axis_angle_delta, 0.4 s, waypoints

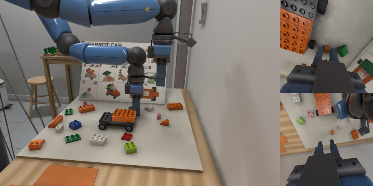R 685 24 196, 0 0 -100, -9 100 0, 26. L 581 114 32, 0 0 -100, -27 96 0, 26. Base. Camera 743 -614 396, -18 92 -36, 98 20 1

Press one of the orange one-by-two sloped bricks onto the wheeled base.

right position: 0.0 0.0 0.0
left position: 0.0 0.0 -0.6; rotation: -0.15 -0.98 -0.10 0.1; gripper: 0.0
base: 0.0 0.0 0.0
